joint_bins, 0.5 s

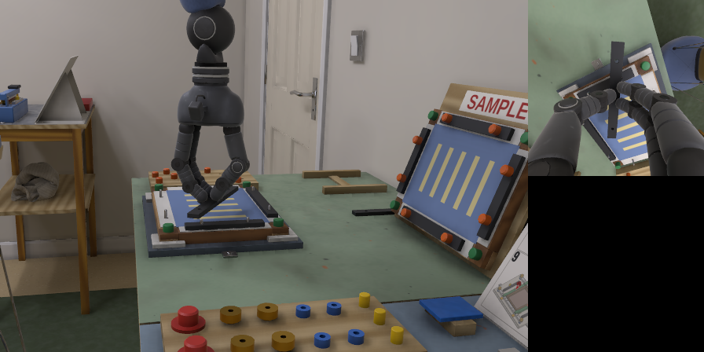R joints 122 37 -124 120 -66 14 5, 660 -199 97, 1 -1 -100, -96 29 -1, 0, tips 0 -11 175, 15 11 177, -15 10 177. Torso joints 624. Base. Camera 721 -1117 339, 3 97 -23, 100 -2 3

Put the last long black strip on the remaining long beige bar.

132 116 138 162 135 124 104 1 128 128 128 128 128 128 128 128 128 128 128 128 128
